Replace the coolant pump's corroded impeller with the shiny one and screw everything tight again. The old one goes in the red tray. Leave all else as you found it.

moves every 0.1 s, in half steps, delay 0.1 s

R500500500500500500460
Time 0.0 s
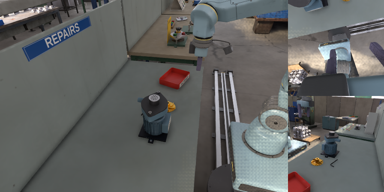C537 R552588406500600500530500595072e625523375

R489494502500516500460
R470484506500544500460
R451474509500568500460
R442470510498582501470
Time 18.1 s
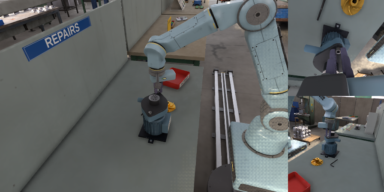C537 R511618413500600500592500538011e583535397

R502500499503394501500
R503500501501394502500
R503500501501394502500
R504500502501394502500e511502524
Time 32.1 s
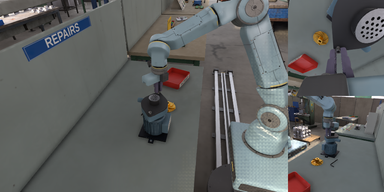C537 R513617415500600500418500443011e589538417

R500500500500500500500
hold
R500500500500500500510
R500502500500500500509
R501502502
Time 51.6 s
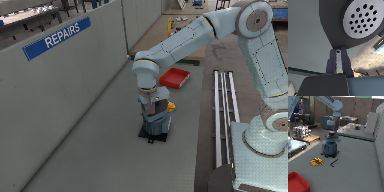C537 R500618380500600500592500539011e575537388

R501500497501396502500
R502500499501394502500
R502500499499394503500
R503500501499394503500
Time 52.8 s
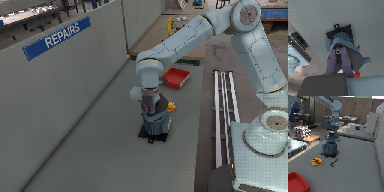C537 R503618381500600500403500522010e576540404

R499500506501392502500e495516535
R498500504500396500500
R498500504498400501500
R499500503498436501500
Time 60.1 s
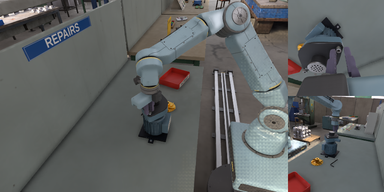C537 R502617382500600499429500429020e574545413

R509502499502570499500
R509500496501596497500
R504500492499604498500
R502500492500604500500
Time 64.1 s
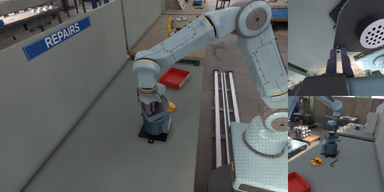C537 R501617379500600500553500585011e575538391

R503500501499394503497
R503500501501394502500
R503500501501392502500
R502500503501394502497
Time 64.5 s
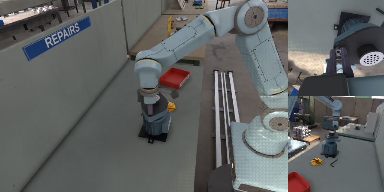C537 R502617379500600500475500597011e576538396

R502500503499394503497
R502500503499394503497e501508533
R502500503499396503500
R501500504501394502500
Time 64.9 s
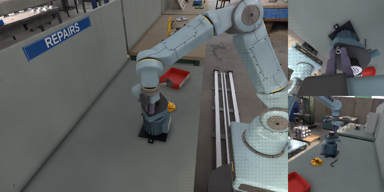C537 R502617380500600500413500549010e576540402

R501500504501394502500
R501500504500396500500
R501500504498396501500
R499500506498396501500
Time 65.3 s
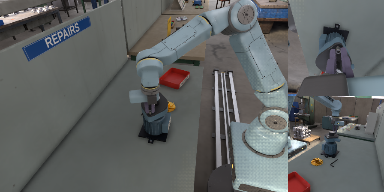C537 R503617381500600500404500471011e575542408

R498500504500396500500e492518534
R498498504501414502500
R499496503500454500500
hold
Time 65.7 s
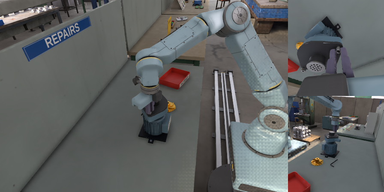C537 R502617382500600500437500422011e574545413

R500498500
hold
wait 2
R500502500500500500510
R501502502499504503509
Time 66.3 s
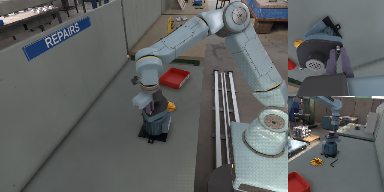C537 R502617382500600500437500422011e574545413

R504494502500524500500
R508480502500550500500
R507472500500574500500
R510468500499592498500
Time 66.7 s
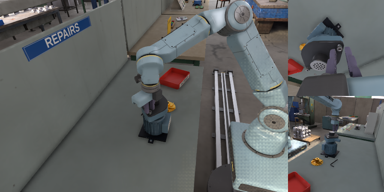C537 R503615382500600500424500435020e576543411

R511474505499600498500
R513482513502600499538e523480477
R517492518502600499500
R518498519499602498500
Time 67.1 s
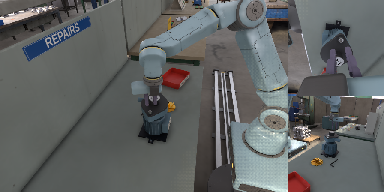C537 R505609383499600500400499502020e581538405

R515500519499600498500
R511500519501600497500
R504502517501600497500
R497506514500600500500
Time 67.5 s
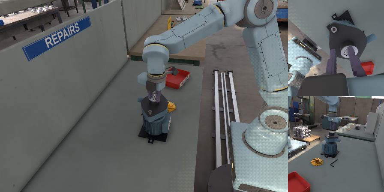C537 R509609388500600500431500572031e585534400

R491516511500600500500
R486524507501598497500e481510496
R482526505501584497500
R483526504500562500500
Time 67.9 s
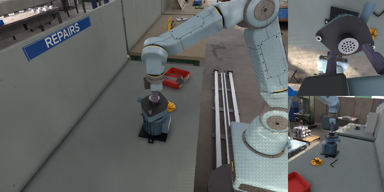C537 R507613390501600500506500600058e582535398

R493526500500538500500
R497526499500514500500
R500516500500504500500
hold
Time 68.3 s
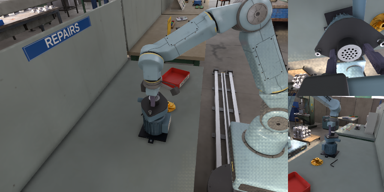C537 R505618391500600500530500595058e579537397

hold
hold
R498500501
R498500504
R499500506
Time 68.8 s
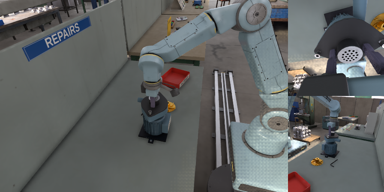C537 R505618391500600500530500595058e579537397

hold
hold
R500500500500500500472
hold
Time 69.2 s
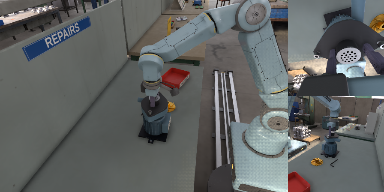C537 R505618391500600500530500595057e579537398

hold
hold
hold
hold
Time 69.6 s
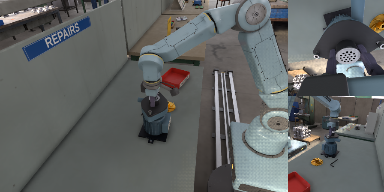C537 R505618392500600500530500595045e579537398

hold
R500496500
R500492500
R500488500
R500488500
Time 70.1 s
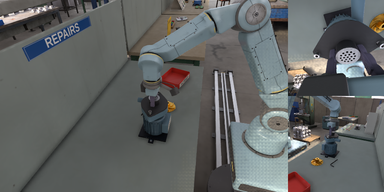C537 R505618392500600500530500595045e580536397

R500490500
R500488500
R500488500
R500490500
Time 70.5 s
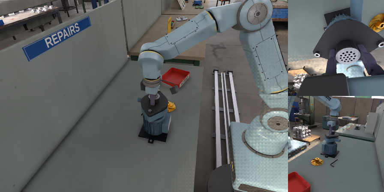C537 R505615392500600500530500595047e581536397

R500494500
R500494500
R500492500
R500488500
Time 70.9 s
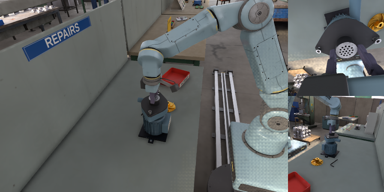C537 R505614392500600500530500595046e581536397

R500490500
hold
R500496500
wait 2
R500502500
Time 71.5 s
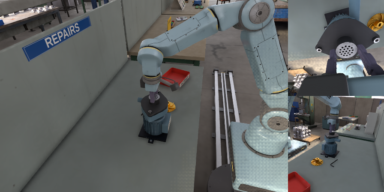C537 R505613392500600500530500595045e581536397

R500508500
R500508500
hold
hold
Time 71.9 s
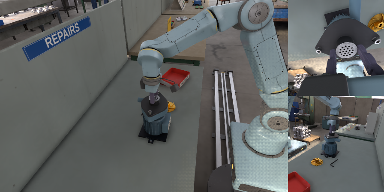C537 R505614392500600500530500595045e581536397

R500502500500500500512
hold
hold
hold
hold
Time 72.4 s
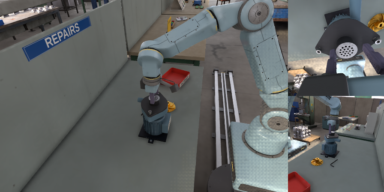C537 R505614392500600500530500595057e581536397

hold
R501508497
R499516496500498500500
R498518494
R499516496
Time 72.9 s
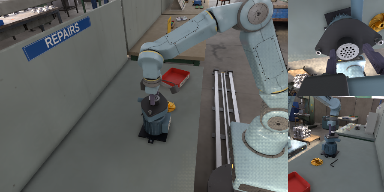C537 R505617391500600500529500596057e580536397

R501510497
hold
R500500500
hold
hold
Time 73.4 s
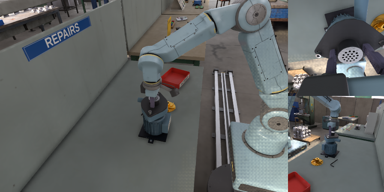C537 R505618390500600500529500596057e579537397

R499500503
R502500506500500500472
hold
hold
hold
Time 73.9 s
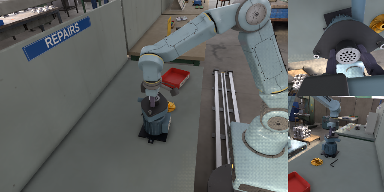C537 R505619392500600500529500596046e579537397

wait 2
R499498498
R499496498
R499492498
R499488498
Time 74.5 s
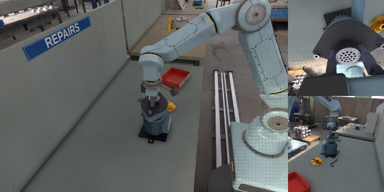C537 R505618392501600500529500596045e579537397

R499486498
R499488498
R499486498
R499484498
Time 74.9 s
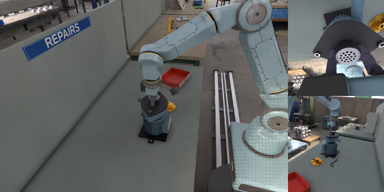C537 R505617391501600501529499596045e580536397

R500482500
R501490502
R500490500
R500488500
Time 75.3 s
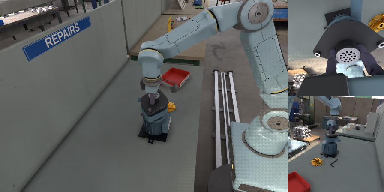C537 R505614391500600500529500596045e581536397

R500488500
R501492502
hold
R500498500
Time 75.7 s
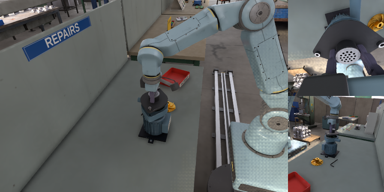C537 R505613391500600500529500596045e581536396

hold
hold
R500482500
R502460499
R501458487501502502500
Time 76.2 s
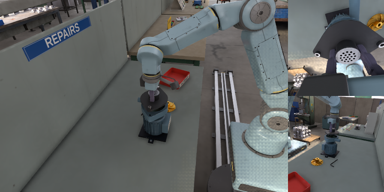C537 R505609391500600500529500596045e582535396

R497470471501504502500
R492486445502508499500
R490494422501514497500
R489500406500518500500
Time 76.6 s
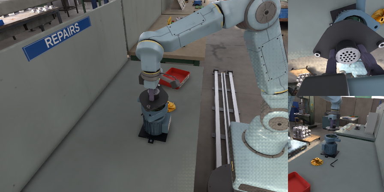C537 R503605380500600501536499593045e581535391

R488502400500518500500e475508474
R489514401500518500500
R489530406500520500500
R492548421500522500500
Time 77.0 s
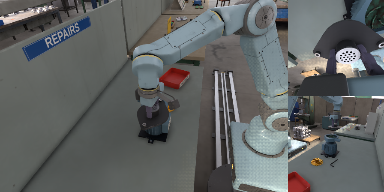C537 R501609359500600501549500587045e575537384

R491568436500524500500
R491584455499522498500
R494592470499520498500
R496596483500518500500
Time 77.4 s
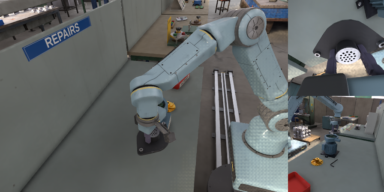C537 R499626348500600500563500578045e566543379

R498598489500518500500
R499594491502516499500e457536493
R500586493502514499500
R499572496500510500500
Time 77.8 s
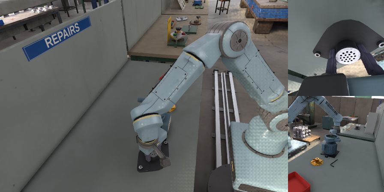C537 R498648345500600500572500569045e556550377

R499552498
R500532500
R501524502
R501514502
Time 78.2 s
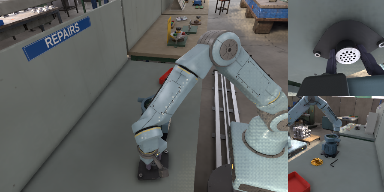C537 R498656345500600500573500568045e553554376

hold
hold
R500498500
hold
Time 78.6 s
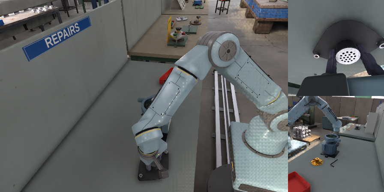C537 R498657345500600500573500568045e552554376

hold
hold
R500500500500500500512
hold
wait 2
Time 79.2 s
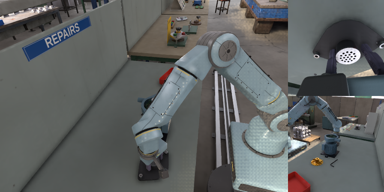C537 R498657345500600500573500568058e552554376

hold
R498488497
R494470495
R495446503500510500500
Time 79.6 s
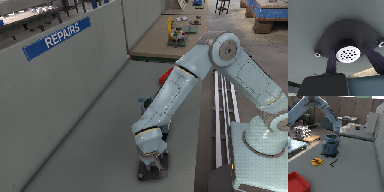C537 R497654345500600500573500568058e553553376

R495428518500524500477
R496420541500550500500
R498424562500580500500
R500424575500598500500
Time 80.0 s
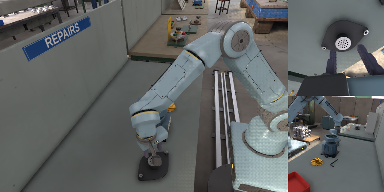C537 R497638353500600500593500536035e562545377

R504424577499602498500
R508426576501602497500e543470514
R512428574502602499500
R514428575500602500500
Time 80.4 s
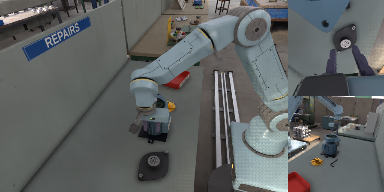C537 R499621370500600500591500459035e572538379

R518428570500600500500
R521440573502600499500
R523456576500602500500
R523478581500602500500
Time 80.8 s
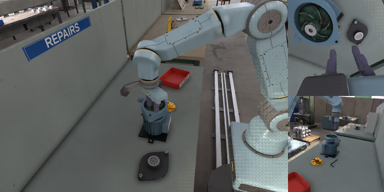C537 R503608386500600500536500407035e581534380

R523498581499596498500
R519510567499578498500
R514512549500558500500
R506508527503534501500
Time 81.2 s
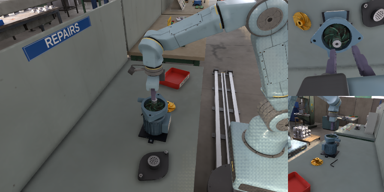C537 R507608399500600499481499402035e582533382

hold
hold
hold
R502514499
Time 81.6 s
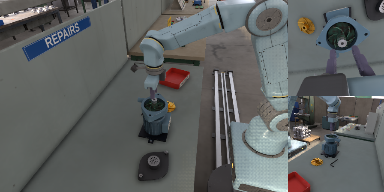C537 R508609402500600500471500404035e582533382

R502528499
R500530500
R500526500
R502524499
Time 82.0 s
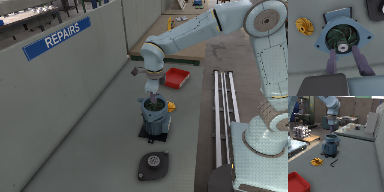C537 R508615401500600500472500404035e580534382

R500520500
R498510497
R497502492
R499500491
